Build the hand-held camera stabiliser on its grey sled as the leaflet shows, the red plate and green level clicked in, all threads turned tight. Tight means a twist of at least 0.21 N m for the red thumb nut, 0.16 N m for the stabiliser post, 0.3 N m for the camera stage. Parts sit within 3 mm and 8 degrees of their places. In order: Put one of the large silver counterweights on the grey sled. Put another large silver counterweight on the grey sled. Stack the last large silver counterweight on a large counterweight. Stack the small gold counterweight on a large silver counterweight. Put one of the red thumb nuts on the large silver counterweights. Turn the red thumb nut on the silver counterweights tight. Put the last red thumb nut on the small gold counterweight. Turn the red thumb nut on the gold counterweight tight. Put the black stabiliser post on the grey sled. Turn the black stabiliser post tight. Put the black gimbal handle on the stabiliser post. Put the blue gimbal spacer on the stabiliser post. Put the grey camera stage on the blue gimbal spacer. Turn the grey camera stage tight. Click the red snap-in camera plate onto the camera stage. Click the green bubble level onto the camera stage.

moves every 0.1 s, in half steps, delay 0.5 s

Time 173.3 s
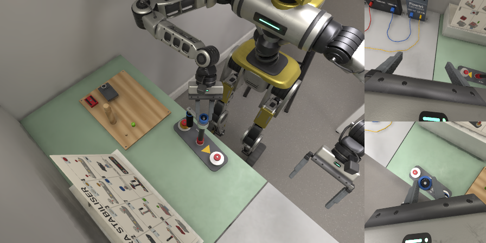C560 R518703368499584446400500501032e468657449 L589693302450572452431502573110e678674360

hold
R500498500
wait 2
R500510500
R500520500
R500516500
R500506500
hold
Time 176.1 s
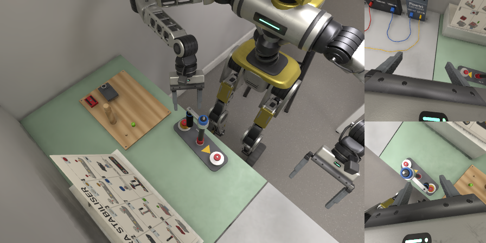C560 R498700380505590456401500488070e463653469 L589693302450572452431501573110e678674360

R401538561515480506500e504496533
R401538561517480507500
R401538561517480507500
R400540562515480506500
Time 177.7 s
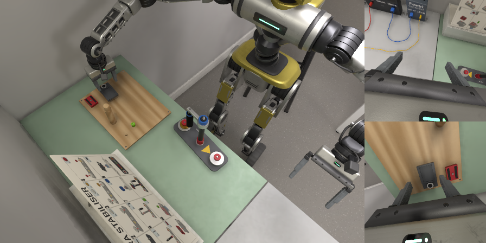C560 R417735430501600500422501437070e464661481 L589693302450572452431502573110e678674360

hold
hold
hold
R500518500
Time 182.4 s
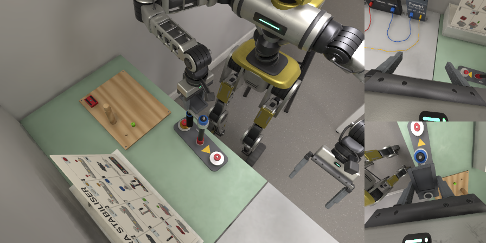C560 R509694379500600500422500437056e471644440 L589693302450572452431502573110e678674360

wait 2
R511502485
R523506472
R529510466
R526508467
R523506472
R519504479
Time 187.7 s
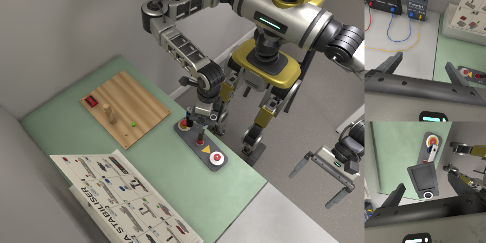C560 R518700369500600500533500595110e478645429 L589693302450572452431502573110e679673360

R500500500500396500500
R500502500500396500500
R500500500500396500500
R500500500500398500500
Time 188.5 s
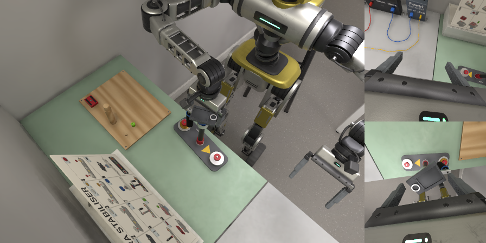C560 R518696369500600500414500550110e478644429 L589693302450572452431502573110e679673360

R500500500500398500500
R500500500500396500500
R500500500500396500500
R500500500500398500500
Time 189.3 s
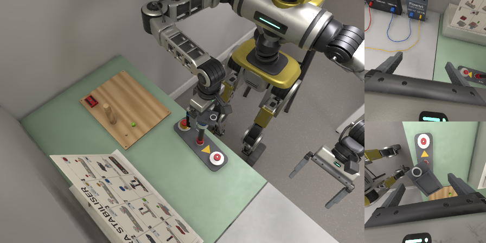C560 R518695369500600500448500415110e478646429 L589693302450572452431502573110e679673360

R500500500500398500500
R500508500500396500500
R500520500500396500500
R500524500500416500500
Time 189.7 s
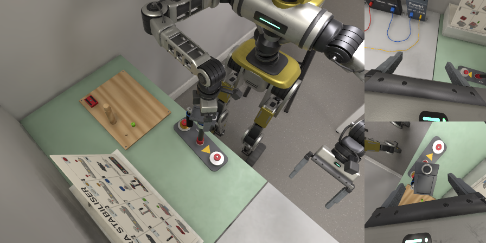C560 R518696369500600500522500402110e478646429 L589693302450572452431502573110e679673360

R500516500500450500500
R500506500500478500500
hold
hold
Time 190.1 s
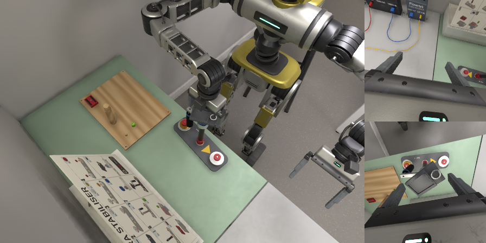C560 R518697369500600500584500446110e478648429 L589693302450572452431502573110e679673360

R498500499500500500468
hold
R500500500
hold
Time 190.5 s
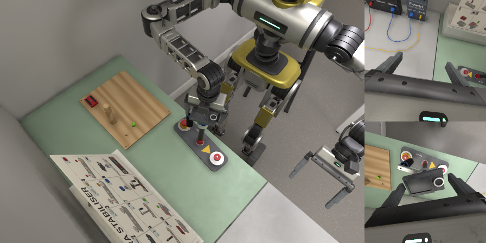C560 R518700369500600500595500467110e478649429 L589693302450572452431502573110e679673360

R502500501500508500500
R502500501500544500500
R500500500500582500500
R502500501500598500500
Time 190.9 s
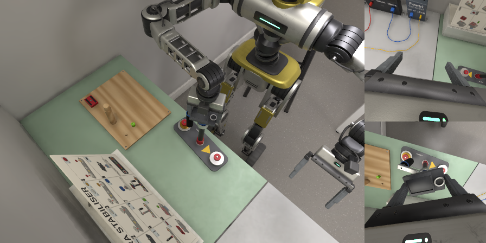C560 R518700368500600500595500467089e478649429 L589693302450572452431502573110e679673360

R503500499500602500500
R503500499501604498500e499494497
R503500499501604498500
R503500499500602500500
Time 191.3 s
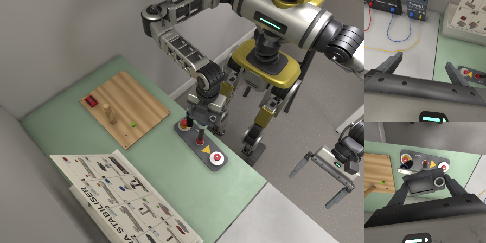C560 R517700369500600500580500440089e478649429 L589693302450572452431502573110e679673360

R503500499500602500500
R503500499500604500500
R503500499500604500500
R501500498500602500500
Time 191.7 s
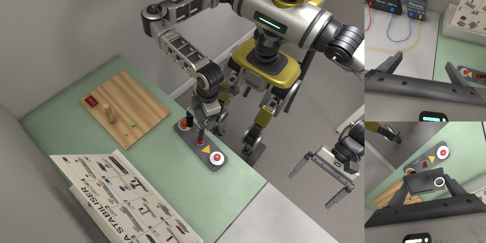C560 R517700369500600500515500401089e478648429 L589693302450572452431502573110e679673360

R502500497500602500500
R502500497500604500500
R502498497498604499500
R501498498498604499500
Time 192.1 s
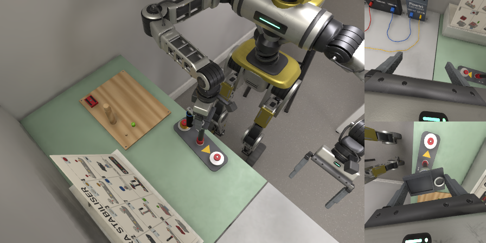C560 R517700369500600500442500419089e478648429 L589693302450572452431502573110e679673360

R502498497500602500500
R502498497500602500500
R499498497498604499500
R499498497500604500500
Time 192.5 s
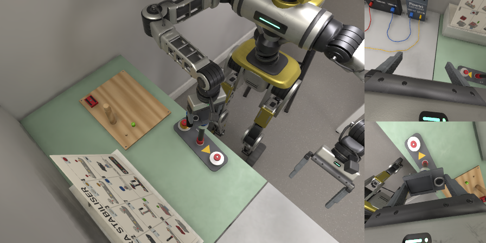C560 R518700369500600500402500482089e478648429 L589693302450572452431502573110e679673360

R499498497500604500500
R499498497500604500500
R499498497500604500500
R499498497499602502500
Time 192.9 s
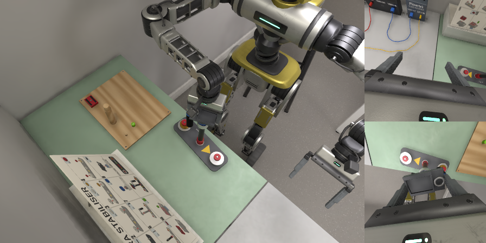C560 R518700369500600500417500556089e478649429 L589693302450572452431502573110e679673360

R498498499499596502500
R498498499500568500500e498494499
R498498499500536500500
R500498500499514502500
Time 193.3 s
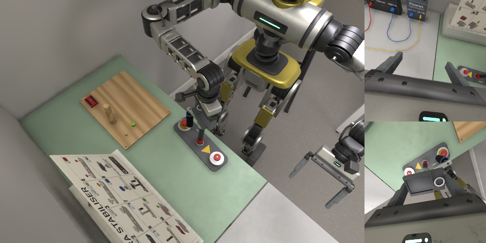C560 R518700369500600500480500598089e478649429 L589693302450572452431502573110e679673360

hold
hold
R498498499500500500521
hold
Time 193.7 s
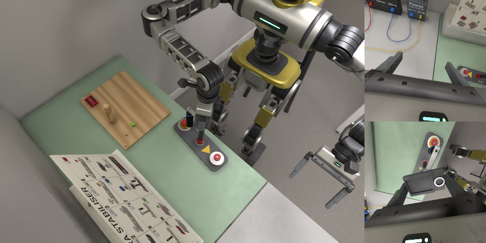C560 R518700369500600500530500595089e478648429 L589693302450572452431501573110e679674360

hold
hold
R502498501500494500500
R502486501500458500500
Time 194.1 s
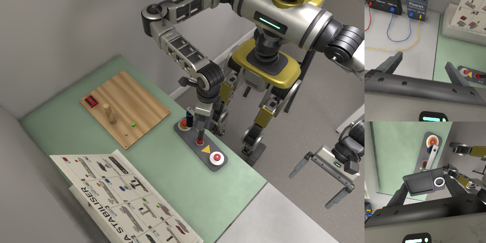C560 R518700368500600500532500595102e478648429 L589693302450572452431501573110e679674360

R500474500500418500500
R500480500499400502500
R500494500500398500500
R500500500500396500500
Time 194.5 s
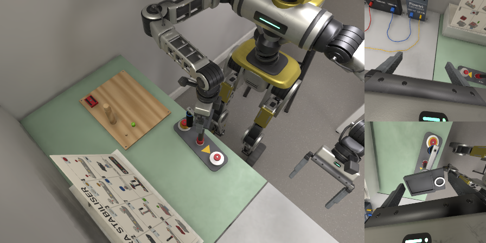C560 R518699369500600500530500595110e478648429 L589693302450572452431502573110e679674360

R500500500500396500500
R500500500500398500500
R500500500500398500500
R500500500500396500500
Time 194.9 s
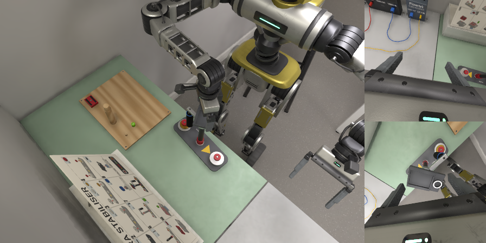C560 R518696369500600500464500593110e478646429 L589693302450572452431502573110e679674360

R500500500500396500500
R500500500500398500500
R500500500500398500500
R500500500500396500500
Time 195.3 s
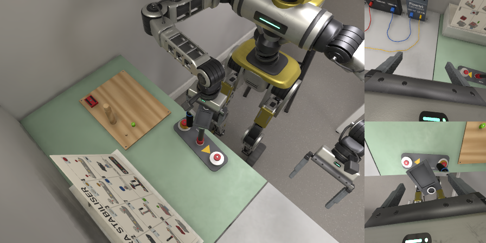C560 R518696369500600500409500541110e478647429 L589693302450572452431502573110e679674360

R500502500500396500500
R500502500500398500500
R500500500500398500500
R500500500500396500500
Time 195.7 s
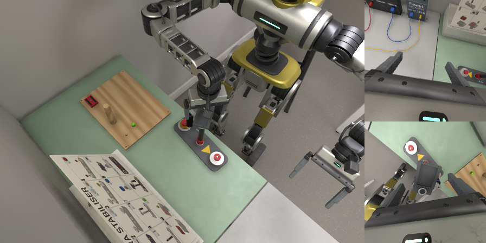C560 R518696369500600500406500466110e478647429 L589693302450572452431502573110e679674360

R500500500500396500500
R500500500500398500500
R500500500500398500500
R500500500500396500500
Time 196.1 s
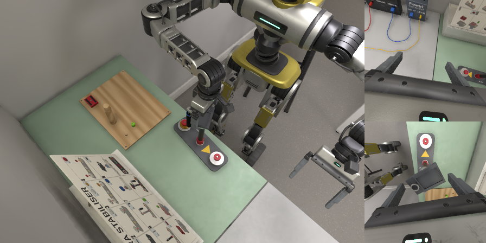C560 R518696369500600500457500410110e478647429 L589693302450572452431502573110e679674360

R500502500500396500500
R500514500500398500500
R500524500502404501466
R500520500502432501500
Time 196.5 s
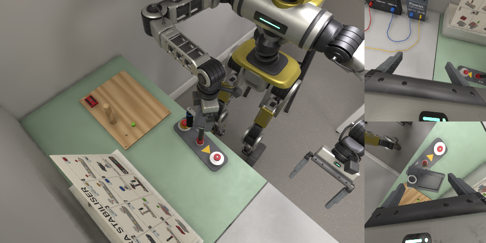C560 R518696369500600500532500405110e478648429 L589693302450572452431502573110e679674360

R500510500500464500500
R500502500500486500500
hold
hold
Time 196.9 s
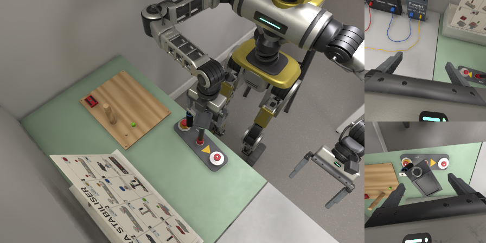C560 R518699369500600500588500453098e478649429 L589693302450572452431502573110e679674360

hold
hold
hold
R500500500498500499468
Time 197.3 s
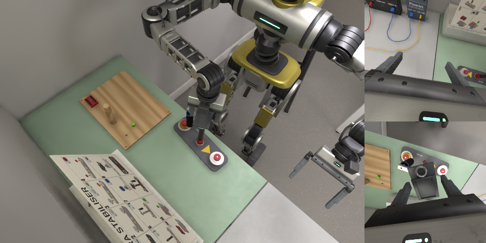C560 R518700369500600500595500468076e478650429 L589693302450572452431502573110e679674360

hold
R500500500500500500500
hold
R500500500500524500500
R500500500500564500500
R501500498500592500500
R501500498500602500500
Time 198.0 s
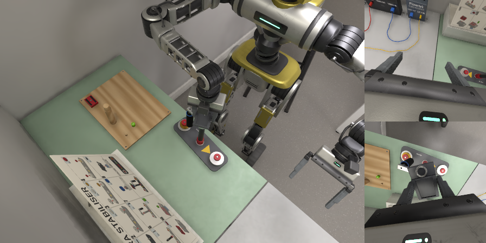C560 R518700369500600500595500468056e478650429 L589693302450572452431502573110e679674360

R501500498500604500500
R501500498500604500500
R501500498500604500500
R501500498500604500500
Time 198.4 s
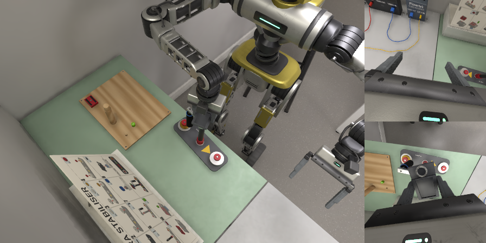C560 R518700369500600500581500441056e478650429 L589693302450572452431502573110e679674360

R501500498500604500500
R501500498500602500500e501494498
R501500498500602500500
R501500498498604499500
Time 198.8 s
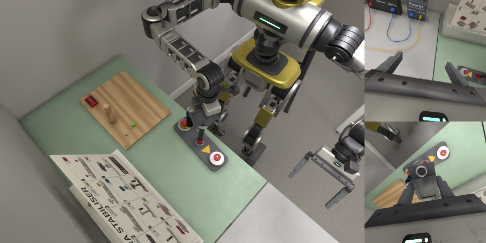C560 R517700369500600500516500401056e478650429 L589693302450572452431502573110e679674360

R501500498498604499500
R501500498500604500500
R501500498498604499500
R501500498498604499500
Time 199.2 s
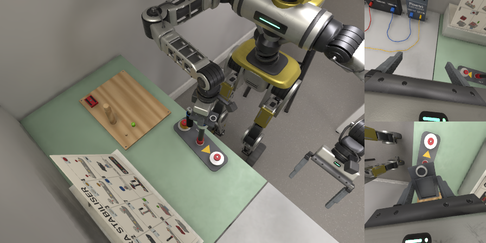C560 R518700369500600500443500418056e478650429 L589693302450572451431502573110e679673360

R501500498500604500500
R501500498498604499500
R501500498498604499500
R501500498500602500500
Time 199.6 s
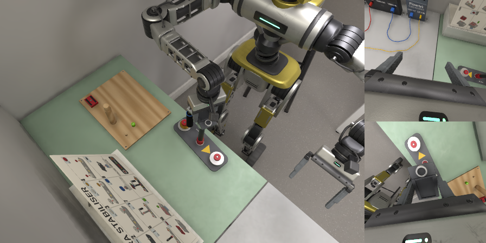C560 R518700369500600500402500482056e478650429 L589693302450572452431502573110e679673360

R501500498500602500500
R501500498500604500500
R501500498500604500500
R501500498499604502500
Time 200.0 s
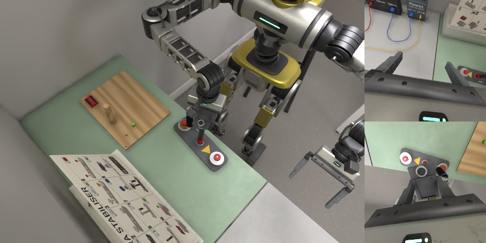C560 R518700369500600500417500556056e478651429 L589693302450572452431502573110e679673360

R500500500500584500500
R498498499500550500500
R501498498499524502500
hold
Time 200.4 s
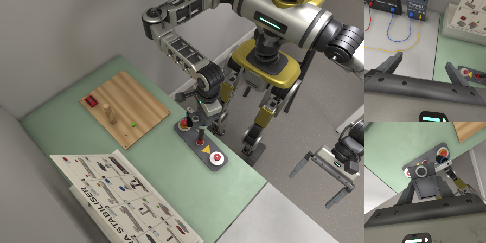C560 R518700369500600500480500598056e478651429 L589693302450572452431502573110e679673360

hold
hold
R500498500500500500540
R500498500500500500540
